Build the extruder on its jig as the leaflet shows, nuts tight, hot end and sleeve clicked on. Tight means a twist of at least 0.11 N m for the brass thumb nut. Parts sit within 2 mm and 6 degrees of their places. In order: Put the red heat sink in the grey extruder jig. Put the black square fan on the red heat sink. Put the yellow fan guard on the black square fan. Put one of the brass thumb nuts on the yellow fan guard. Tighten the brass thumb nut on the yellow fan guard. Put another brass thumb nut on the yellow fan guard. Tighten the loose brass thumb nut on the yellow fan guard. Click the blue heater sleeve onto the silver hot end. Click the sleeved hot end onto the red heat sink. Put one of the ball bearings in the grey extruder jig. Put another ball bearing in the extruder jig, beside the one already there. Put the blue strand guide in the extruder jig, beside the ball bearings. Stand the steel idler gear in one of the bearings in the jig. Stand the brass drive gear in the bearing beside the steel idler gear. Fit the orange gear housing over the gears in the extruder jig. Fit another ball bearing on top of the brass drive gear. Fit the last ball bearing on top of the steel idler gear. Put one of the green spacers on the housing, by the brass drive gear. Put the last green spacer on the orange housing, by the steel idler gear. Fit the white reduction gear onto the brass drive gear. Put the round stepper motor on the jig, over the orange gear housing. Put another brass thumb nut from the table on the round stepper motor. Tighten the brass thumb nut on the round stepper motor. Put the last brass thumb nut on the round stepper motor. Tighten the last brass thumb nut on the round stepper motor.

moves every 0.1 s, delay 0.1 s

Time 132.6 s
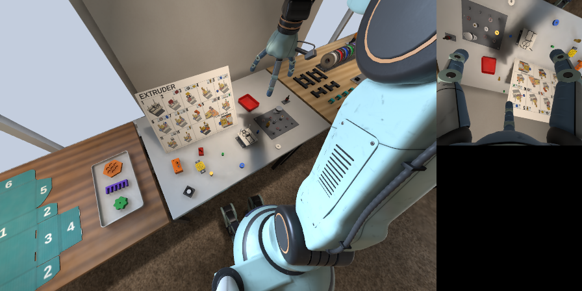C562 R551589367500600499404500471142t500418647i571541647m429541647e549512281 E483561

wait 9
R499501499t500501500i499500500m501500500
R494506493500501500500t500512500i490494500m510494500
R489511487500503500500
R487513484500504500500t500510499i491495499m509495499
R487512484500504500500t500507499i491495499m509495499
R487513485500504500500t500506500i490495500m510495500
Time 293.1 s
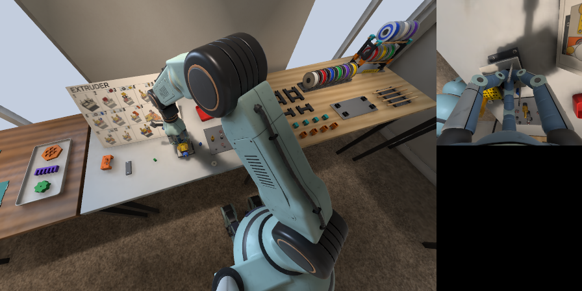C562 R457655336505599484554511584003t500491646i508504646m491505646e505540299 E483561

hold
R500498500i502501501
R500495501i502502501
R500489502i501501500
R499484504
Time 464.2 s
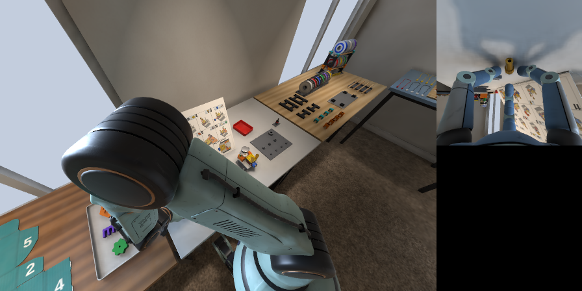C552 R467667301528577558439468572034t500475646i521513647m478512646e480537272 E464551

R500483500
R499485502495501498500
R498492503488502496500
R497495505481502495500
R498496505476501496500
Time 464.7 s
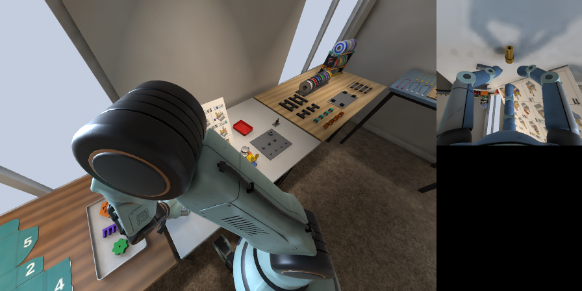C552 R467661302532582548439479576034t500475646i521513647m478512646e487531276 E464551

R500497504474498498500
R501498504474496500500
R502500504474502505500
R503501503475512508500
R503501503480526508500
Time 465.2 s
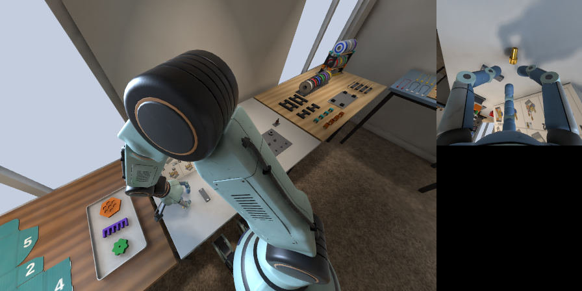C552 R467660303530595504441515579034t500475646i521513647m478512646e496528288 E464551

R503502503483537506500
R504502503480537505500
R504502503476533506500
R503502503475531507500
R503502502475531507500
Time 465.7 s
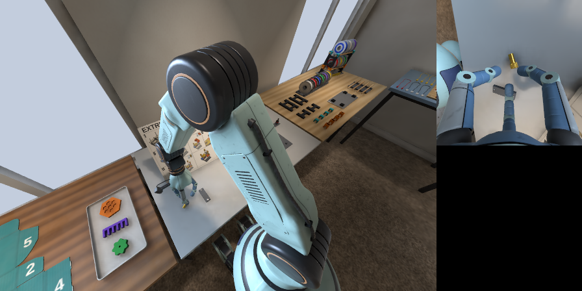C552 R468661303506589455491545589034t500475646i521513647m478512646e502533303 E464551

R502502501477531505500
R501502501480529503500
R501501500484523502500
R501501500488516502500
R500501500494509502500
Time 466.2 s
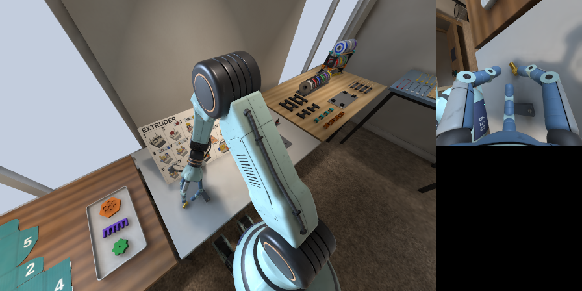C552 R468661303470567432526574562034t500475646i521513647m478512646e507540316 E464551

hold
R500500499500500500500
hold
R500501500i499499500
R499505496t500503499i495497498m504498499
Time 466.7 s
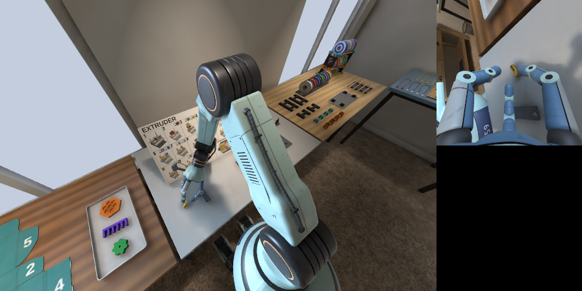C552 R468661303466565432528576558034t500475646i521513647m478512646e507541316 E464551

R496509492499501499500t500503500i498499500m503499500
R496512491t500503500i496498499m504498499
R497512493t500501501i501500501m501500501
R498508496t500502499i497498499m503498499
Rt500500501i501501501m499500501
